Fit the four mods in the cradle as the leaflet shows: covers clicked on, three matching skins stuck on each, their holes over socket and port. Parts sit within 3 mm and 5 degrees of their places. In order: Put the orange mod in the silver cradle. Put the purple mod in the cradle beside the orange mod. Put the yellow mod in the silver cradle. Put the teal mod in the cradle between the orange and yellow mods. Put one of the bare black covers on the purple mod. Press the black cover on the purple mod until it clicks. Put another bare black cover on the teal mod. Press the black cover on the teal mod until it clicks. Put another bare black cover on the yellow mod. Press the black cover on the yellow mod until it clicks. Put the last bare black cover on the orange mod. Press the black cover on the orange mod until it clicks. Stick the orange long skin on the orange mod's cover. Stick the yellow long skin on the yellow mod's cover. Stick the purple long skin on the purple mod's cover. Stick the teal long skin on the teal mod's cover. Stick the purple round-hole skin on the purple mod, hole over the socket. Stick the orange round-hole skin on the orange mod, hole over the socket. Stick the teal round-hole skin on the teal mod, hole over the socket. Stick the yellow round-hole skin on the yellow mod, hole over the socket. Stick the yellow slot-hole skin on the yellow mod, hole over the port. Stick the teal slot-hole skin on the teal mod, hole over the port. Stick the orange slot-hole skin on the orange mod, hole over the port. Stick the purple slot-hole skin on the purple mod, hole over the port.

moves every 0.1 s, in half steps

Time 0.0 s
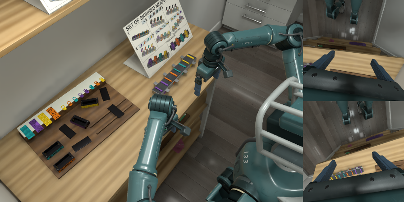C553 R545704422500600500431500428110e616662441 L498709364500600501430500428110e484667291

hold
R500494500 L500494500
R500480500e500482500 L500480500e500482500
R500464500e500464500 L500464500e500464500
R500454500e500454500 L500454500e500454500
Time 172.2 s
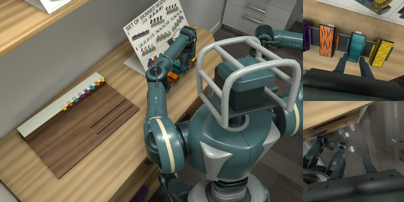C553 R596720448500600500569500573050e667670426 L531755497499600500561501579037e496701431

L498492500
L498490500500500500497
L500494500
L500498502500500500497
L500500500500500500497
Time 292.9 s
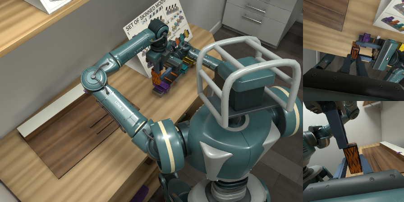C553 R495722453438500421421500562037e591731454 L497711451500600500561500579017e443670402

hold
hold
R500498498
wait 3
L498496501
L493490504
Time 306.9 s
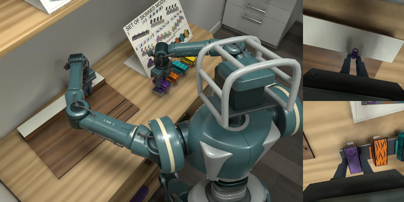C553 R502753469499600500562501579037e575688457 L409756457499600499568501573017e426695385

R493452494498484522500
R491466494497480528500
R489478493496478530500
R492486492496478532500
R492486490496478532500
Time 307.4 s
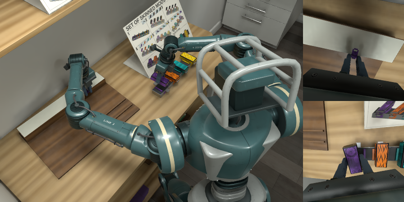C553 R500745467475597495545516588037e588688461 L409756457499600499568501573017e426695385

R492484490496478532500
R490484489496476532500
R492486490494476531500
R492484490494478531500
R492482490496478532500
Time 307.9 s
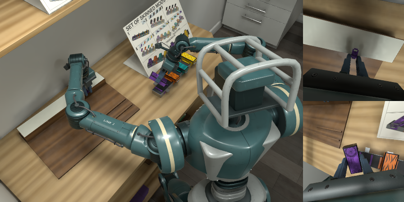C553 R497741465450585483518529594037e599696463 L409756457499600499568501573017e426695385

R492482490498478532500
R495484488496478532500
R495484488496476532500 L500496500
R495482488496476532500 L502472499
R495482488496478532500 L511448497
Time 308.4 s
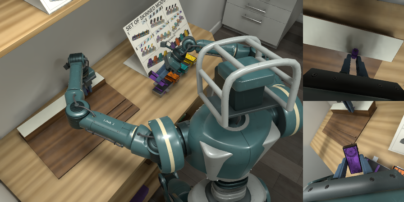C553 R496736462432566468488533594037e605707463 L409753457499600499568501573017e426694384

R495480488496478532500 L541436486
R495480488496478532500 L570438477500498500500
R497482487496476532500 L588442471
R497482487496476532500 L595448469498496500500
R497482487496478532500 L597450467
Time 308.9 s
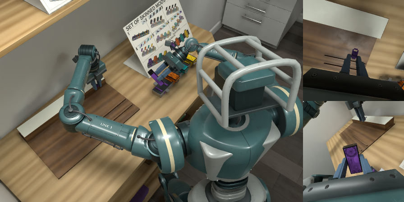C553 R495731458425543451460529587037e605720460 L427738452498600500567501574017e423688377

R499480487496478532500 L599450468499498498500
R499480487496478532500 L597450469499496498500
R499482487496478532500 L597452469
R501482488496478530500 L597452469498498500500e508470508
R501480488496478532500 L599450470498498500500
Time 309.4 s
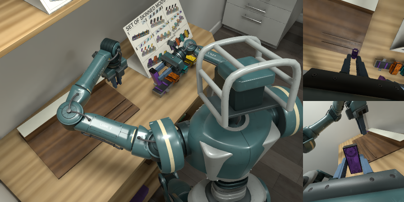C553 R495726455427520434436516575037e600729457 L453724444498600500565501576017e424683376

R501480488496478532500 L599450470498496500500
R501484488496478530500 L597452469
R501486490498482524500 L597450469499498498500
R502490492497488518500 L596452471499496498500
R501494496498494510500 L598456480
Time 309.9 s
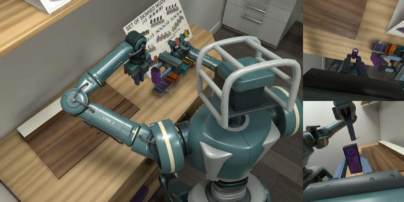C553 R495722452437501422422500563037e591732454 L479711436499600499563501578017e429674384

L599462494500498500500
L590480521
L573496546e554474561
L553508551
L539508543
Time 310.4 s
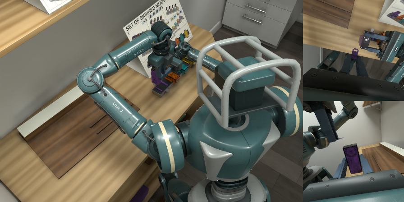C553 R495722452438499422422500562037e590732454 L500706442499600499562502578017e442666399

L520506526
hold
hold
hold
hold
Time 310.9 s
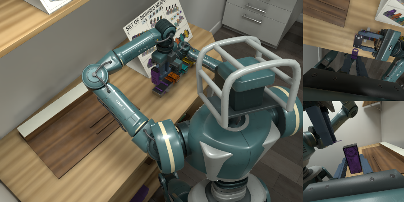C553 R495722452438500422422500562037e590732454 L503707446499600500562501578017e445666402

L486504513
L473506524500498500500
L470510527
L476512523
L486514513
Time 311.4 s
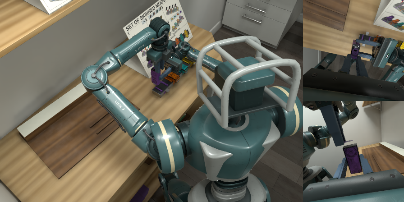C553 R495722452438500422422500562037e590732454 L497709451499600499562501579017e443669402

L495514503
hold
L500504500500500498500
hold
R500500500500498500500 L500500500500500500507
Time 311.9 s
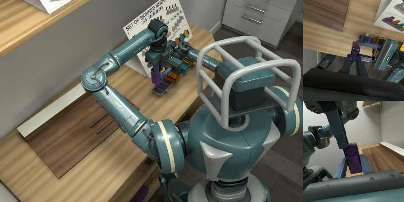C553 R495722452438500422422500562037e590732454 L497711451500600500562500579017e443670401

hold
hold
hold
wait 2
L498494501
L495490505
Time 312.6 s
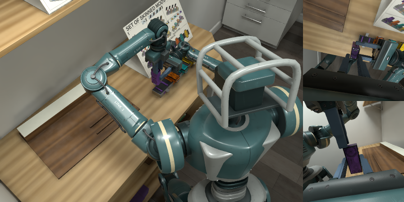C553 R495722452438500421421500562037e590732454 L496710451499600500562501579024e443670401

L490492508
L487496509
hold
L498500501
hold
L500500500500500500497
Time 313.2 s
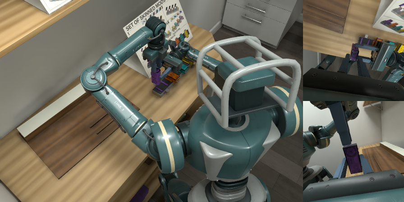C553 R495722452438500421421500562037e590732454 L494709453499600500562501579024e443670401

hold
L500500500500500500497
hold
L500500500500500500497
hold
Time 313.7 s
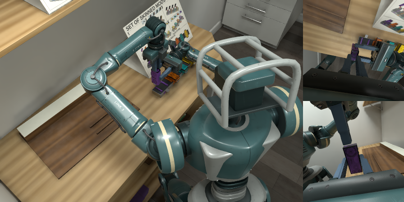C553 R495722452438500421421500562037e590732454 L494709453500600500562501579015e443670401

L500500500500500500497
hold
L500500500500500500497
hold
L500500500500500500497
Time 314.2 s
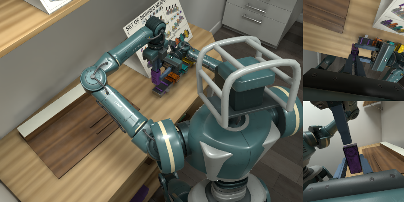C553 R495722452438500421421500562037e590732454 L494709453500600500562501579008e443670401

hold
hold
hold
L500504500
L500510500
L500516500
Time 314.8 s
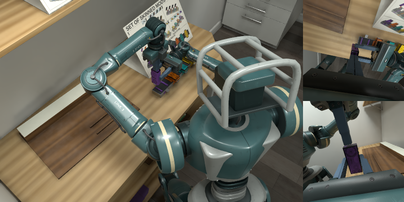C553 R495722452438500421421500562037e590732454 L494710453499600500562501579000e442670401

L500516500
L500512500
hold
hold
L500490500
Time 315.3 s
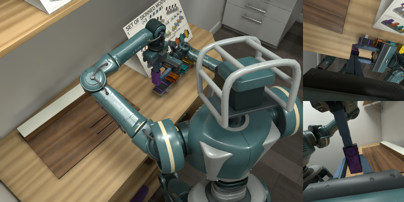C553 R495723453438500421421500562037e590732454 L494712453500600500562500579000e442671401

L499476496
L487480478
L470492455500500500540
L453502432500500500540
R500502500500502498500 L442508419500500500540
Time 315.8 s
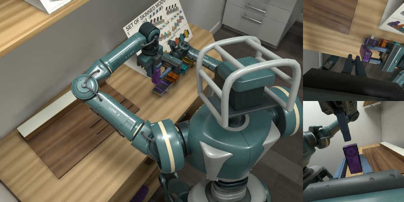C553 R495722453438500421421500562037e590732454 L487709442499600500562500579016e436671394

R500504502502506492500 L439516414500500500540
R499508506502510484500 L440520412498500500540
R500512508502516478500 L438522412498500500540
R499516510503520472500 L437524414500500500540e463534395
R499518512504522470500 L439524414500500500533e470538391
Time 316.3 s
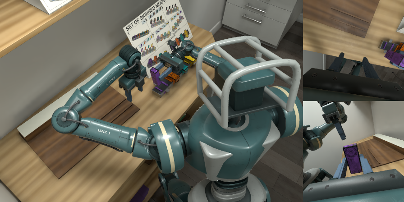C553 R495725454430514430431512572037e596730456 L471715419500600501562500579061e423679368

R499516512504522470500 L442522419e481540398
R499516512504522470500 L453518434
R501516511504522470500 L467514452
R501518511504522470500 L484508475
R501518513504522470500 L494502492
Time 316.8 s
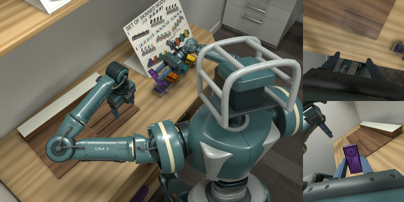C553 R495730457424537446453526584037e604724459 L462718406500600500562500579080e420688348

R503518513504520468500
R503516511504520468500
R503516511506522470500
R503516513506522470500
R503516511504522470500e499446510
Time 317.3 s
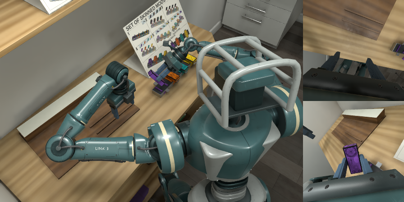C553 R495734461429560463480533592037e606712462 L462718406500600500562500579080e420688348

R504516509504522470500
R505516512504522470500
R505516512504522470500
R507516512504522468500
R508514510504522468500
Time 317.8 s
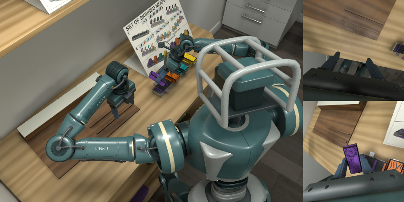C553 R497739464443579479508531595037e603699464 L462718406500600500561500579080e420688349

R506514510504522470500
R508514510504522470500
R508514510504520470500
R508514510504520470500
R508514510504522468500
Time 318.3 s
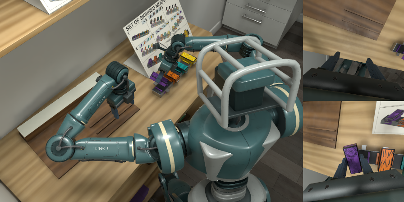C553 R499743466464593491535522591037e594690462 L462718406500600500562500579080e420688349

R508512510504522468500
R508512508504522470500
R510512509504522470500
R510514509506522470500
R509520506505520472500
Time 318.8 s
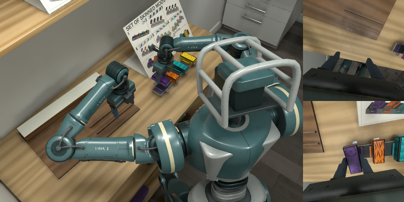C553 R501747469491600499557506582037e581685458 L462718406500600500562500579080e420688349

R505528503504514478500
R503532503502508486500
R501524502
hold
hold
R500498498500500500500
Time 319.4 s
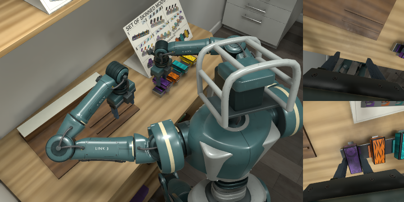C553 R502752469500600500562500579037e575687456 L462718406500600500562500579080e420688349

hold
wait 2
R502508500497500497500
R502516499494500492500
R502520499494500492500
R502518499497500495500
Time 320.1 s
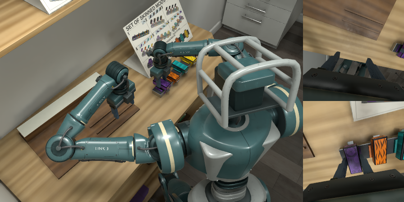C553 R502755469504600497562500579037e573689456 L461718406500600500561500579080e420688348

R500516498
R498514500
R498508501
R497502503
hold
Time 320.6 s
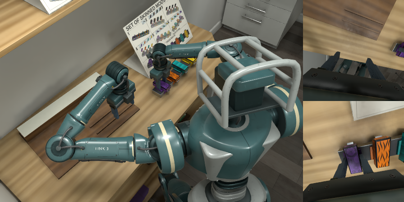C553 R502758469504600497561500579037e572691455 L462718406500600500561500579080e420688348

R500502500501500502500
R500502500503500505500
R502502500503500503500
R500502500503500503500
hold
